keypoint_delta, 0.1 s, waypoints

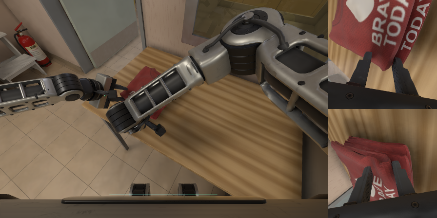R -45 428 293, 24 73 64, -36 67 -65, 34. L -171 427 363, 42 74 53, -36 67 -65, 35. Base. Head 0 56. Camera 1256, 0 83 56, 100 0 0

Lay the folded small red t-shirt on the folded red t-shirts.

R498495497501501500497506493 L497497496500500499500500500 B500500500 E499499
